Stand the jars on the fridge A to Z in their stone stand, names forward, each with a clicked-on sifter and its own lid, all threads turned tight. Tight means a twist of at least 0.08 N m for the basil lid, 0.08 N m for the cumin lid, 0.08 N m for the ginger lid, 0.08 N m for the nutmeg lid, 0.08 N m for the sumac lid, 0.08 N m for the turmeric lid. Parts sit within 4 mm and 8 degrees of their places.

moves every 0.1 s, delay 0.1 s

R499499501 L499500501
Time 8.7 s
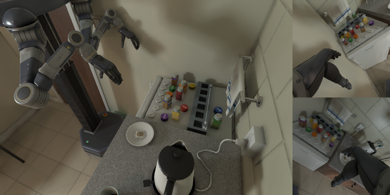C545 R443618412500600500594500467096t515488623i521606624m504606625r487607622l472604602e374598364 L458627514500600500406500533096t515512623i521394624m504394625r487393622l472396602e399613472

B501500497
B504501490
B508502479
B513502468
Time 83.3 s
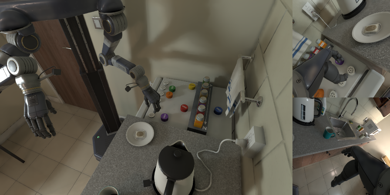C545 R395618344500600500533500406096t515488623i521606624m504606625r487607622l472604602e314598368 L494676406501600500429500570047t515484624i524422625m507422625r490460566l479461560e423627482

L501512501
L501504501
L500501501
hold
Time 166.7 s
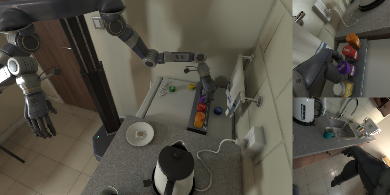C545 R395618344500600500533500406096t515488623i521606624m504606625r487607622l472604602e314598368 L572663412501600500472500596042t515484625i524427625m506427625r491460559l478459554e498623467

L499499501500474501500t500505500i500494500m500494500r500500501
L498499501500453500500t500502500m500494500r500500502l501501502
L498498501500446500500l501502503
L499497500500446500500t500499500m501498500r500500502l500501504
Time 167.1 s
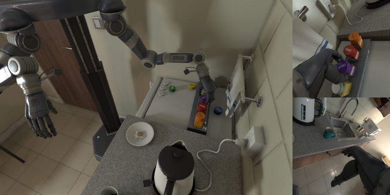C545 R395618344500600500533500406096t515488623i521606624m504606625r487607622l472604602e314598368 L572663412499600500446499584052t515488625i524421625m506421625r491460560l479460555e492628467

L500498499500447499500r500500502l500501502e478513473
L501499499500446499500l500500502e482509461
L500500501500445500500r499500502e493503462
L499501501501445500500r499500502
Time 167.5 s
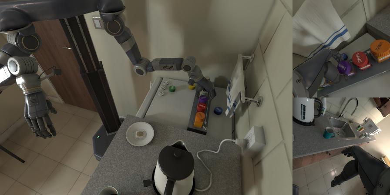C545 R395618344500600500533500406096t515488623i521606624m504606625r487607622l472604602e314598368 L572663412500600499402500520052t515487624i524420625m506420625r491460563l479461559e482634456

L499500501501444500500r500500502
L500498501501443500500t500497500i500503500m500502500r500500502
L500498500501442500500t500495500i500505500m500505500
L499499499501444500500t500495500i500505500
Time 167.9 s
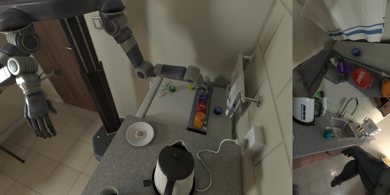C545 R395618344500600500533500406096t515488623i521606624m504606625r487607622l472604602e314598368 L572663413500600499419499441051t515487625i524420625m507420625r490460565l479461559e488630443

L498498499501461500500t500501500i500505500m500505500
L498498500500482501500t500502500i500505500m500505500
Li500501500m500505500
L499499502500499500500m500505500
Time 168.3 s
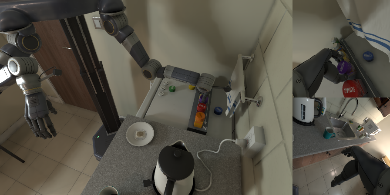C545 R395618343500600500533500406096t515488623i521606624m504606625r487607622l472604602e314598368 L572663412500600500465500406044t515486625i524426626m506426625r490460566l479461559e497620431

L499499501t501498500i499502500m500501500
Lt501489499i499506499m500503499r500499499l500500499
Lt501482497i499509498m500506497r500500497l501500497
Lt501480497i499510498m499509497
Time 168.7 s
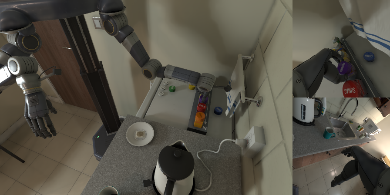C545 R395618344500600500533500406096t515488623i521606624m504606625r487607622l472604602e314598368 L572663412500600500466500406042t515485625i524428626m507428626r490460566l479461559e497620431

Lr500500497l501499497
L499499501500501500500t502481497i499511498m500509498r500500497
L499499501500517500500t502482497r500500497l500500498
L500500501500539500500r500500497l500500498
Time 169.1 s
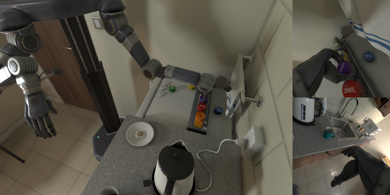C545 R395618344500600500533500406096t515488623i521606624m504606625r487607622l472604602e314598368 L572663412500600500465500406039t514483624i524428625m506429625r490460562l479460556e497620431

L499501501500553500500l500500498e471528537
L498501501500556500500t502483497i499510498r500499497l500499498
L498501501499556500500l500499498
L499500500500555500500
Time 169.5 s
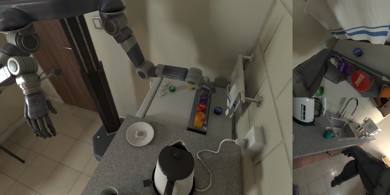C545 R395618344500600500533500406096t515488623i521606624m504606625r487607622l472604602e314598368 L572663412500600500413500450039t515484624i524428626m507429625r490460559l479460553e486630444

L499500500500553500500t501483497m499508497r500499499l500499499e489507523
L499500501500552500500
L498500501500552500500
L499500501500552500500m500507498r499499499
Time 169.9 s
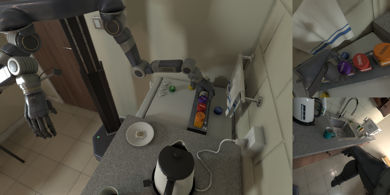C545 R395618344500600500533500406096t515488623i521606624m504606625r487607622l472604602e314598368 L572663412500600500404500528039t515484625i524428626m506430625r490459557l478459551e481634454

L499500501499549500500
L499500502499540501500t498483497r500499499e526487511
L498500501500529501500
L496500501500516501500t493483497
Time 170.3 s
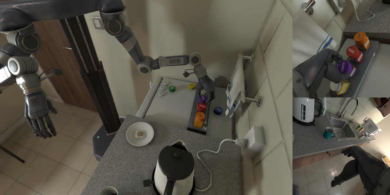C545 R395618344500600500533500406096t515488623i521606624m504606625r487607622l472604602e314598368 L573663412501600500443501582039t520483625i523427626m506431625r490458556l478458551e489630459

hold
Lt495485497i499512497m501503499
hold
Lt497491499i500508499m500502500
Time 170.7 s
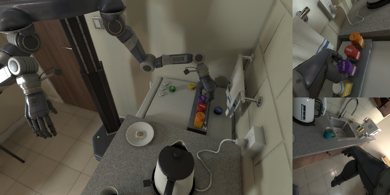C545 R395618344500600500533500406096t515488623i521606624m504606625r487607622l472604602e314598368 L573663412501600499455501589037t516482624i523427626m506433624r490457556l478458551e492629460

L496500500t500498500i501502500m500501500
Lt501501500i501499500m500499500
L496499500t501502500i500498500m500498500
L497496500501501501500t500500499i499500500m500499500
L497485501t500501500i500499500m500499500
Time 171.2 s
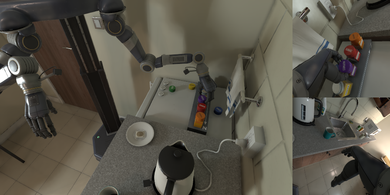C545 R395618344500600500533500406096t515488623i521606624m504606625r487607622l472604602e314598368 L572663412501600499455501589040t517484625i523425626m506431625r490457556l478458551e492628460

L491478506500498500500t500504500i500497500m500496500
L474484519500491500500
L456496531500485501500t499500500m500494500r500500503l500501501
L447504536500482501500i501500500m500495500r500501504l501502505
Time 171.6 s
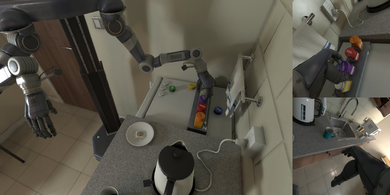C545 R395618344500600500533500406096t515488623i521606624m504606625r487607622l472604602e314598368 L567657415501600500451500587047t516487624i523422626m506428625r490457556l478458551e488631461

L446509537500481500500t499498500r500503504l500501504
L447512537500481501500r500502505l500501502
L447512537501481501500r500500504l500500502
L448512536501482501500r500499503
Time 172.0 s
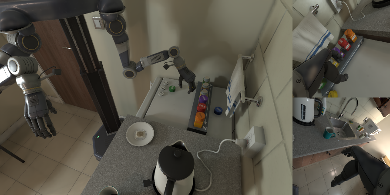C545 R395618344500600500533500406096t515488623i521606624m504606625r487607622l472604602e314598368 L545660431501600499429501570047t516485624i524422626m506423625r490460561l478460555e459639458

L447513537500482501500m500499500r500500502
L448515538500481501500r500500502l500500502
L452520534501483501500e441476481
L463531526501488501500
